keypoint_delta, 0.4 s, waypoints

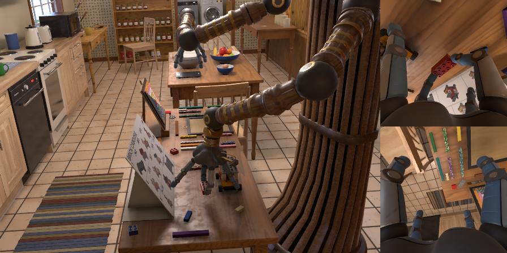R -18 523 2236, 0 100 0, -83 0 -56, 195, tips 0 -110 179, 109 0 179, 0 109 179, -109 0 179. L 28 769 1212, -14 99 -2, 12 0 -99, 57, tips 0 38 178, 125 0 173, 0 -39 177, -126 0 173. Base. Camera 1598, -2 39 92, 100 4 0

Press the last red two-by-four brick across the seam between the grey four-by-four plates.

R500500500t500500500i500500500m500500500r500500500 L499494500500500514503500485t500480491i504500497m500529486r503500501 B500500500
